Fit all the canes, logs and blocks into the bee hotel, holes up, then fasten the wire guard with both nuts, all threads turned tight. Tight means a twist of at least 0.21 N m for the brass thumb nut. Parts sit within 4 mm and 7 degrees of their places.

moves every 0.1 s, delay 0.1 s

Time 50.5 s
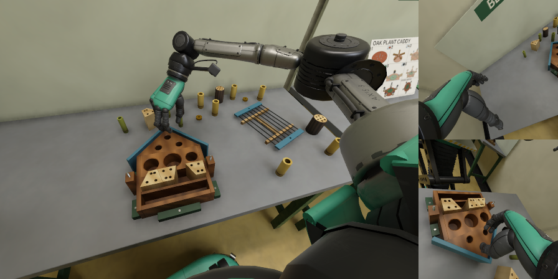C548 R475589351501600500440500420033t515523624i524571625m506571625r490540566l478539559e555531330 L384525275500600500531500405096t515512623i521394624m504394625r487393622l472396602e381525182 E472543

R500499540501531500500
R500499541501531500500
R500501543500531501500e501499500
R500504545500530501500e495499501
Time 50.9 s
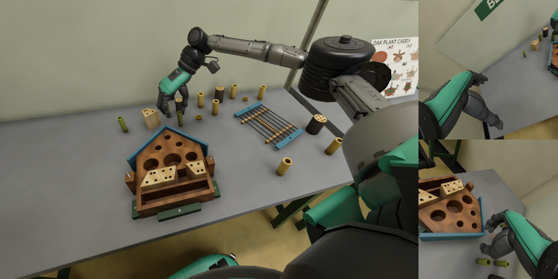C548 R475589368500600500412500453033t515523624i524571625m506571625r490540566l478539560e558531330 L384525275500600500531500405096t515512623i521394624m504394625r487393622l472396602e381525182 E472543

R500510542500527500500
R499517535501522500500
R499521523501514500500
R500517511501506500500
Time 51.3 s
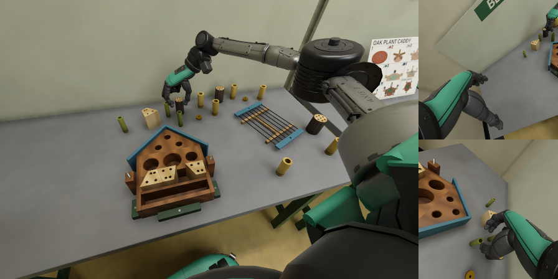C548 R475594384500600499401500487033t515523624i524571625m507571625r490540566l478539560e555533330 L384525275500600500531500405096t515512623i521394624m504394625r487393622l472396602e381525182 E472543

R500510502
R500506499
hold
R500501500
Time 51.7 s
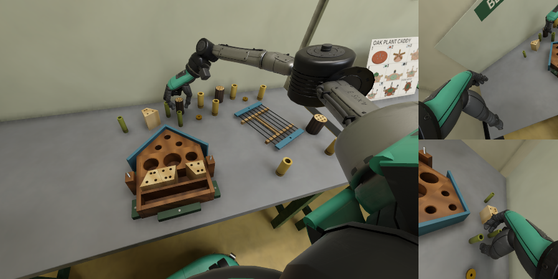C548 R475598385500600500401500490033t515523624i524571625m507571625r490540566l478539560e553535330 L384525275500600500531500405096t515512623i521394624m504394625r487393622l472396602e381525182 E472543

hold
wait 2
R500505497t500502500
R500510496t501506499i500497500m500498500r500500498l501500498
R500514497t500503500i500496500m500496500r500500499l501500500
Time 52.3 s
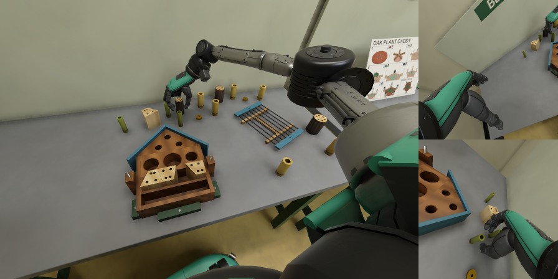C548 R475599385500600500401500489032t515524624i524571625m507571625r490540566l478539560e553536330 L384525275500600500531500405096t515512623i521394624m504394625r487393622l472396602e381525182 E472543

R499515499t500502500i500499500m500499500
R499512499t500499500i500499500m500499500r500500501l500500501
R500508500
Rt500504499i500497499m500497499r500500499l500500499
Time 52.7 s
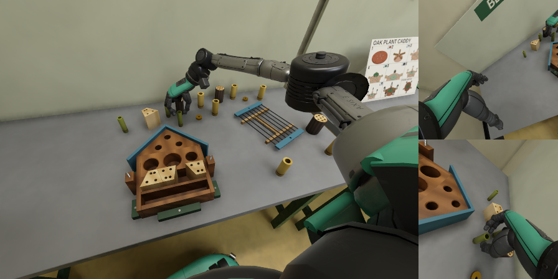C548 R474605384500600500401500489027t515526624i524569625m507569625r490540566l479539560e553538330 L384525275500600500531500405096t515512623i521394624m504394625r487393622l472396602e381525182 E472543

R501501500t500502500i500497500m500497500r500500501l501500500
Rt500502500i500499500m500499500r500500499l500500499
Rt500498501m500500501r500500501l500500501
Rt500502501i500496501m500496501
Ri500496500
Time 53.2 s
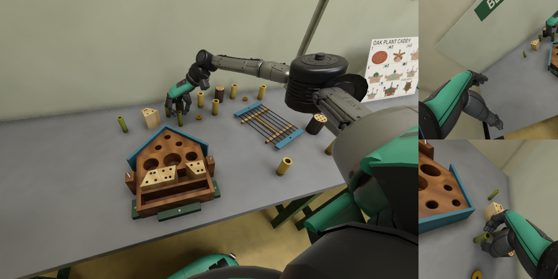C548 R475605384500600500401500489023t515528624i524566625m506567625r490540565l479539559e553539330 L384525275500600500531500405096t515512623i521394624m504394625r487393622l472396602e381525182 E472543

Rt500505500i500495500m500495500
Rt500505500i500494500m500494500
Rt500505500m500494500
Rt499500500i500494500m500499499
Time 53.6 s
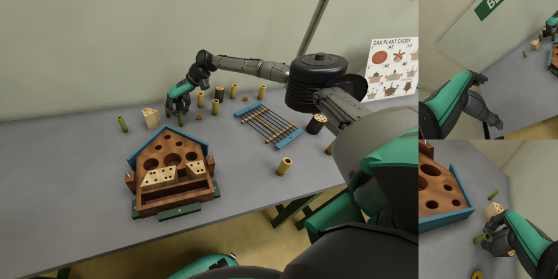C548 R475605384500600500401500489015t515531625i524561626m507562626r490540566l479539560e553539330 L384525275500600500531500405096t515512623i521394624m504394625r487393622l472396602e381525182 E472543

Rt500504498i500498499m500497498l500500499
Rt500510497i499497498m500496497r500500498l500500498
Rt501514496i499497498m499494498r500500497l501500497
Rt501510498m499495499r500500497
